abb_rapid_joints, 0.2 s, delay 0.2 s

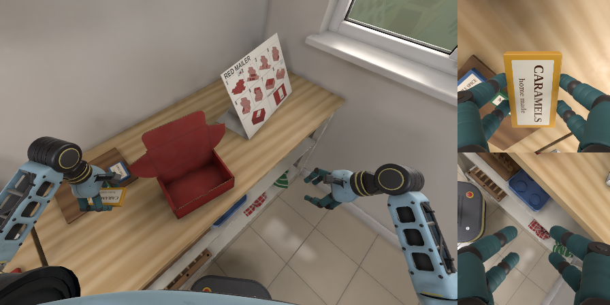R joints -7 29 3 116 57 -86 10, 418 -219 128, 24 50 -83, 96 0 27, 36, tips 19 -26 131, 19 26 131, -19 27 131, -19 -27 131. L joints -20 45 15 120 47 -101 17, 335 401 122, 0 2 -100, -99 -11 -1, 52, tips 19 33 130, 19 -35 131, -19 -35 131, -19 34 131. Torso joints 800. Base. Head 6 54. Camera 125 8 690, 59 6 -81, 10 -99 0
T_ROB_R: MoveAbsJ [-7.3,29.4,2.6,116.1,57.4,-85.5,9.7], vmax, fine, tool0;
T_ROB_R: g_MoveTo 35.9;
T_ROB_R: Set_thumb [18.7,-26.1,131.0];
T_ROB_R: Set_index [18.6,26.0,131.0];
T_ROB_R: Set_middle [-18.6,26.6,131.5];
T_ROB_R: Set_ring [-18.6,-26.5,131.4];
T_ROB_L: MoveAbsJ [-19.5,44.8,15.1,119.7,47.0,-101.5,17.3], vmax, fine, tool0;
T_ROB_L: g_MoveTo 52.0;
T_ROB_L: Set_thumb [18.6,33.2,130.3];
T_ROB_L: Set_index [18.6,-35.0,131.0];
T_ROB_L: Set_middle [-18.6,-34.5,131.0];
T_ROB_L: Set_ring [-18.6,33.7,130.8];
Set_torso [799.6];
Set_base [0.0,0.0,0.0];
Set_head [5.8,53.9];

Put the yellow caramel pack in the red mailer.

T_ROB_R: MoveAbsJ [-7.3,29.4,2.6,115.9,57.4,-85.3,9.5], vmax, fine, tool0;
T_ROB_R: g_MoveTo 36.3;
T_ROB_R: Set_thumb [18.7,-25.7,130.8];
T_ROB_R: Set_index [18.6,26.0,130.7];
T_ROB_R: Set_middle [-18.6,26.5,131.5];
T_ROB_R: Set_ring [-18.6,-26.4,131.4];
T_ROB_L: MoveAbsJ [-15.1,45.4,-4.6,133.0,43.0,-103.5,17.7], vmax, fine, tool0;
T_ROB_L: g_MoveTo 36.7;
T_ROB_L: Set_thumb [18.6,18.9,127.3];
T_ROB_L: Set_index [18.6,-10.0,125.0];
T_ROB_L: Set_middle [-18.6,-10.5,125.0];
T_ROB_L: Set_ring [-18.6,9.8,124.8];
Set_base [0.0,0.1,0.0];
